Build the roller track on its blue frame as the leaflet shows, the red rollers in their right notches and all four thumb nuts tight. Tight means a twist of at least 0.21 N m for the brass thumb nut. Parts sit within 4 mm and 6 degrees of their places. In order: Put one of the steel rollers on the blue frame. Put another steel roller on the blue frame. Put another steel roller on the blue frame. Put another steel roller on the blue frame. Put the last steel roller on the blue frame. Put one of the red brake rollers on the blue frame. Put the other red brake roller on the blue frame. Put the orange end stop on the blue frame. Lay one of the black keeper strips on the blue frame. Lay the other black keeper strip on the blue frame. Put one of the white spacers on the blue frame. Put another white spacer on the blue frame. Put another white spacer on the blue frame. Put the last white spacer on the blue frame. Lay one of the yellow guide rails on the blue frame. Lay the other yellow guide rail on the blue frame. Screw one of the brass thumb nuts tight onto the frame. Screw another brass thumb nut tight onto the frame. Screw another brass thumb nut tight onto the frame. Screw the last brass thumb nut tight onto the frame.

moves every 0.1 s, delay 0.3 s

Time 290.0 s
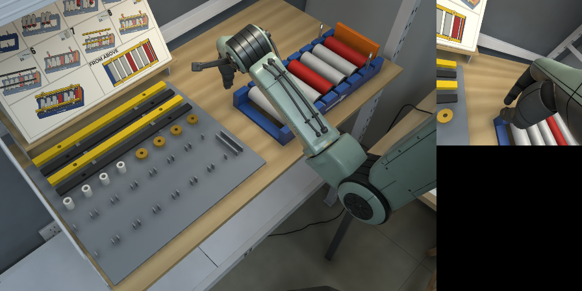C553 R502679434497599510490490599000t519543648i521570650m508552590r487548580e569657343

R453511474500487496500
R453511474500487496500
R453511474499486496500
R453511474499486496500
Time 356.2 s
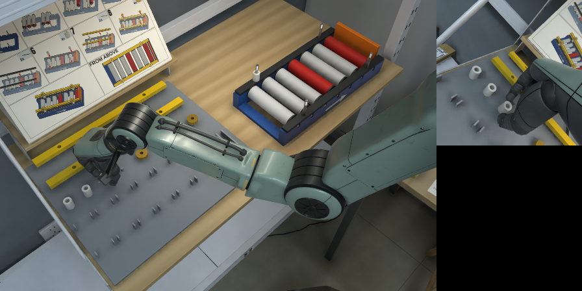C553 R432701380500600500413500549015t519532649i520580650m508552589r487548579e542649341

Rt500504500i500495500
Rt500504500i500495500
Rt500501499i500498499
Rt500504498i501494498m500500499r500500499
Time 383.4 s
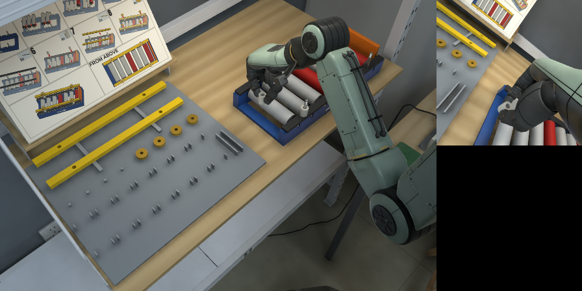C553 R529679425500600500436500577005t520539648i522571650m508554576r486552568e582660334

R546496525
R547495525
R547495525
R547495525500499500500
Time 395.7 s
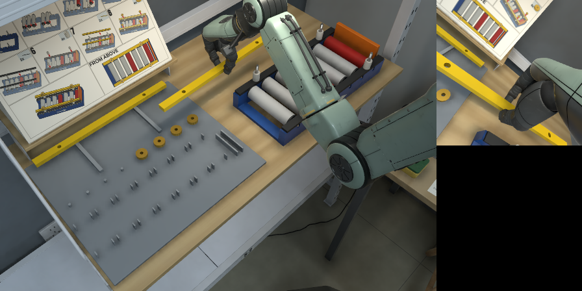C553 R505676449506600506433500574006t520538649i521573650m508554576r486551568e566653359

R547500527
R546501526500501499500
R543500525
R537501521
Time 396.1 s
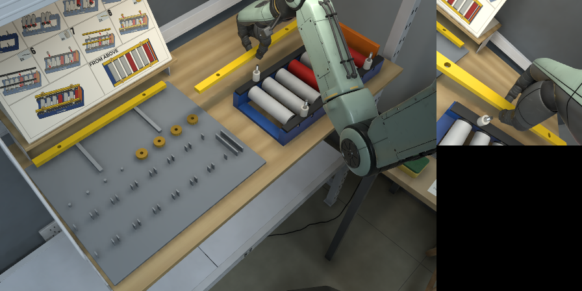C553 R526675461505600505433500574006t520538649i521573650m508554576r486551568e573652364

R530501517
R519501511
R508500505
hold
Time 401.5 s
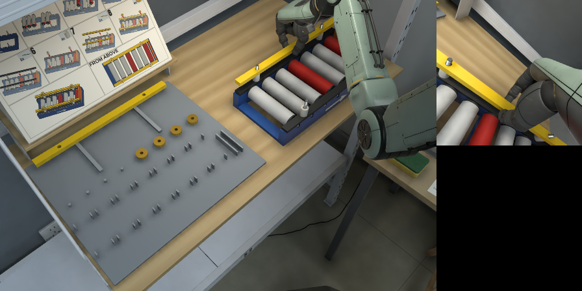C553 R550685475507600505435501576007t520538649i522573651m508554576r486552567e580650370

R500488499501500501500t500495500i499504500
R498479498t500496500
R488476492502500502500t500498500i499503500m500498504r500498505
R476479486503500503500m500497505r500497507
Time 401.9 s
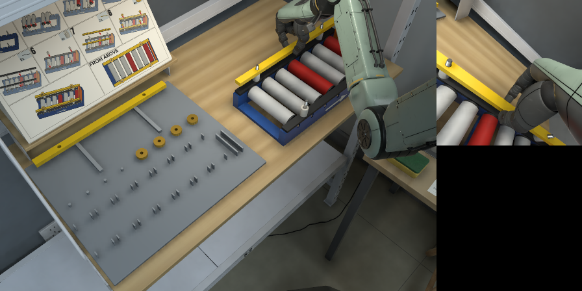C553 R550684475507600505435501576009t520536648i521575651m508554576r486552567e580650370

R464487479503499504500m500499508r500498509
R456494474503499505500r500499507
R454499472504499505500m500500504r500500505
R455500472504499505500m500500503
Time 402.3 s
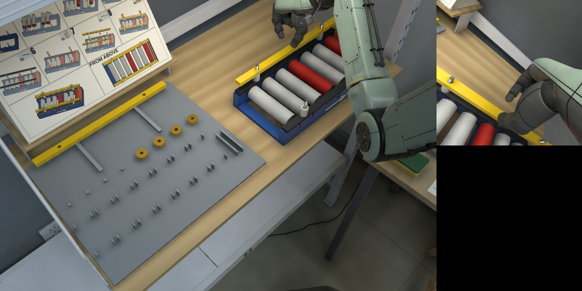C553 R544675472503600509435496576014t520533648i520579651m508552579r486549571e579651369

R454500473504499506500m500500503
R454501473504499506500m500500503r500500501
R455505473504499505500m500501502
R455509473504499505500m500501502
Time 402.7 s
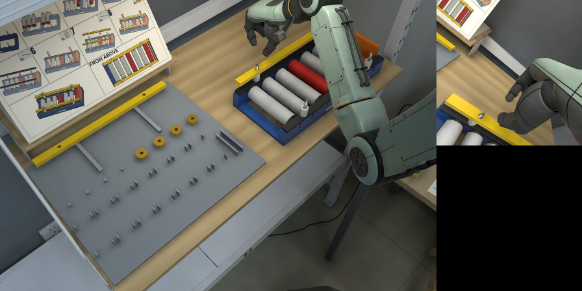C553 R524673460496599514434487574013t520533649i520579651m508551586r486549579e575654358

R455512473504499506500
R456514474505499506500
R457515474505499506500
R457515474504499506500
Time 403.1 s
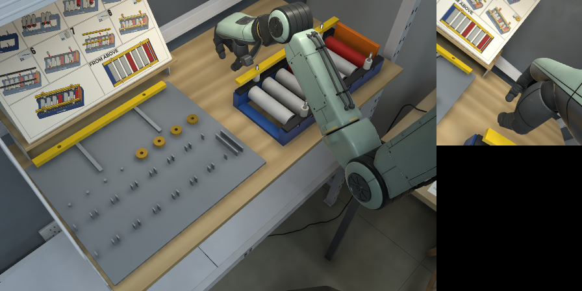C553 R504675448489597520435477572014t520533649i520579651m508552589r486549580e573657348

R456516473504499505500
R456516474504499505500
R456516474504499506500
R456515474504499506500
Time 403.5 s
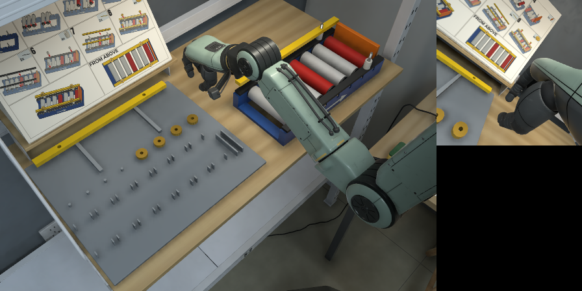C553 R484681437481594527436467570014t520533649i520579651m508552589r486549580e573658341

R456515474505499506500
R456515475505499506500
R459515476504499505500
R462514478503499505500
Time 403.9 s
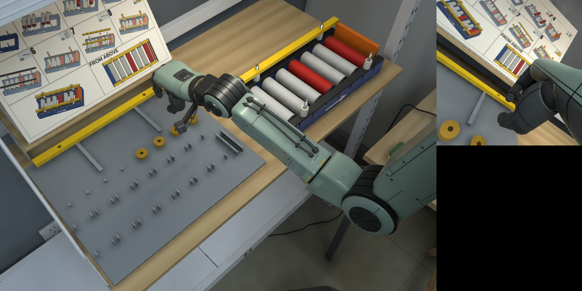C553 R464688425474591532439458567014t520533649i520579651m508552589r486549580e569658338

R470513482503500504500
R479511487502500503500
R489507493
hold
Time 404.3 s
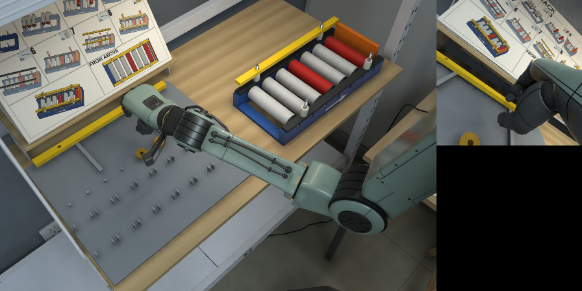C553 R445694415466586538441450563014t520533649i520579651m508552589r486549580e562657338

hold
hold
hold
Rt500503501i501502500
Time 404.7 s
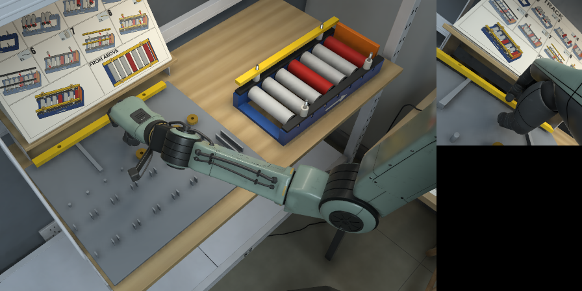C553 R439697411464585539443447562014t520533649i520579651m508552589r486549580e558656338

Rt500509498i501503500
Rt501511497i501505501
Rt501510497i501505501
Rt502510497i501505501
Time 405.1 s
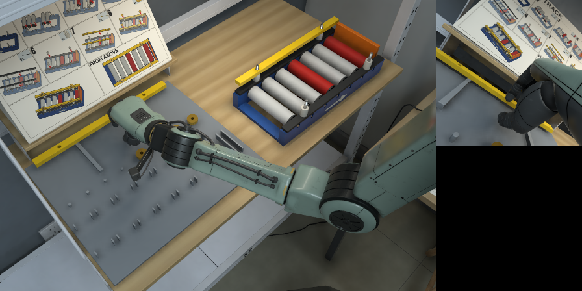C553 R439697411464585539443447562013t520535649i521580651m508552589r486549580e559656338

Rt502510497i501505501
Rt502510496i501505501
Rt502510496i502505501
Rt501509496i501505500
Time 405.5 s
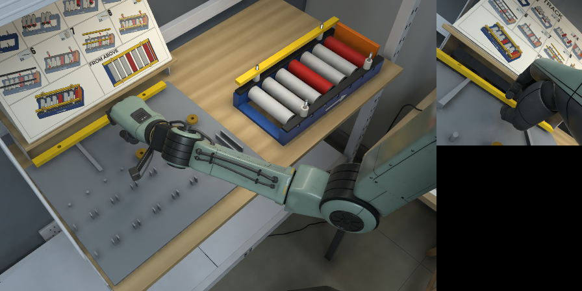C553 R439697411464585539443447562002t521548645i522586652m508552589r486549580e559656338

Rt501507497i501505500
Rt501506497i502505500
Rt501505498i502505500
R500501500t501504499i502505500
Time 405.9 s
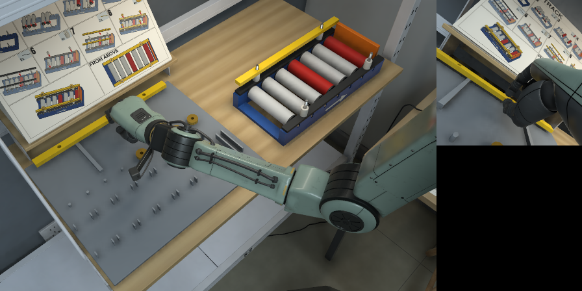C553 R439697411464585539443447562000t524560640i524593653m508552589r486549580e559656338

R499505502500499500500t501504499i501505500
R497510505t501504499i501505500
R495512507t501504499i500504500
R494513507t501504498i500504499
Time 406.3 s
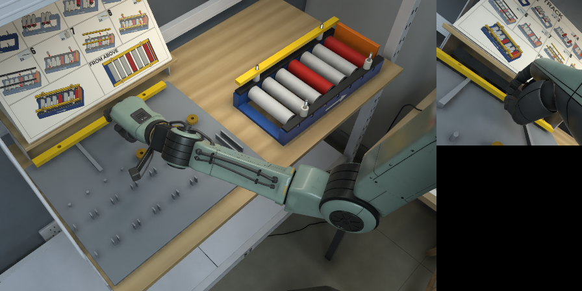C553 R439698411464585539443447562000t525566638i526599653m508552589r486549580e559656338

R495511506t501505498
R496508504t501505498i500503500
R498504502t501505498i500505500
Rt501504498i500505500
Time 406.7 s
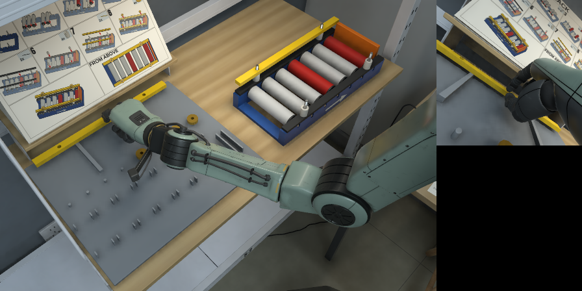C553 R437703414464585539442447562000t526571636i527605652m508552589r486549580e555655340

Rt501503497i501502499
Rt500501498i500502499
Rt499500500
R500500500502500502500t498500500i500504499
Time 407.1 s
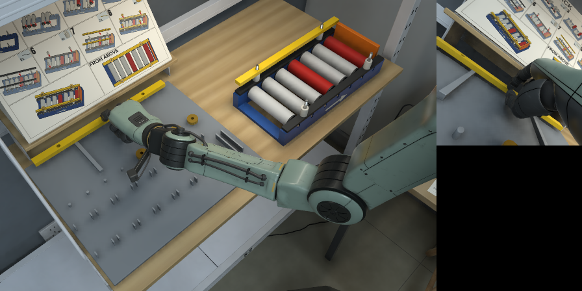C553 R436705415464585539442447562000t527577634i527610652m508552590r486549580e553654341

R500501500504500504500t498499500i500504499
R500503500t498498501i500504499
R498502501501499501500
Rt499498501
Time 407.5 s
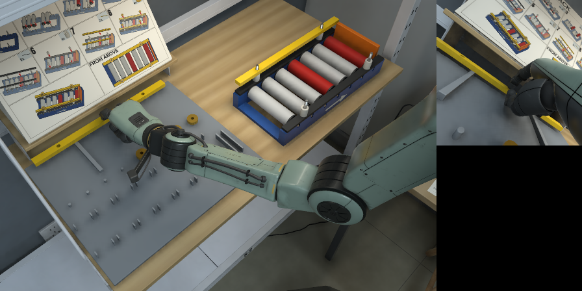C553 R436705415462583541443444561000t526577633i527613651m508552590r486549580e554654341

Rt499498501i500501500
hold
hold
R500503500
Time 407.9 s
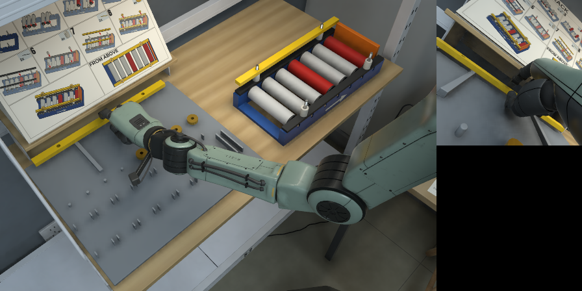C553 R435706416460582542444443559000t524575634i527616650m508552590r486549580e553654341

R499505501
R499505501
R500504500
R501503498
R503501497i500498500
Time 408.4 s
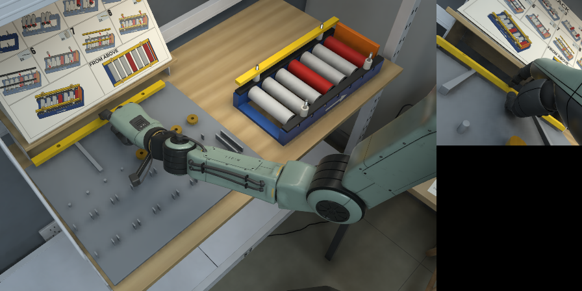C553 R435707416460582542444442559000t524574634i527617650m508552590r486549580e553653341

R506499495498501497500i501496501
R508497493495501495500
R509496491494500495500
R512496488493500494500i500496501
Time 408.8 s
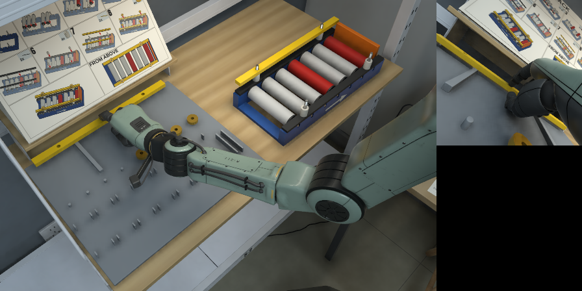C553 R436707415460582542444442559000t524574634i527618650m508552590r486549580e553654341

R514495485492500492500
R514495484491499491500i499496500
R514495484491500492500i498497500
R514495484491500492500
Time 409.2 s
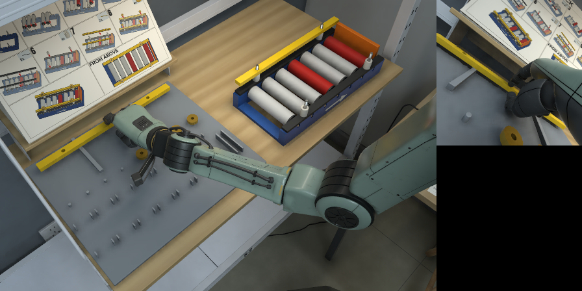C553 R440706411467588535440452564000t524574634i528618650m508552590r486549580e557655339

R513495486492500492500
R508497491495500494500
R503498497
R500496500
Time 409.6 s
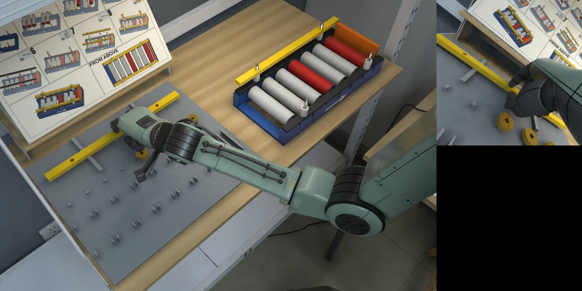C553 R447703403478595523435468569000t524574634i526617650m508552590r486549580e561657337

R499492501
R499486501
R500483501
R500489500
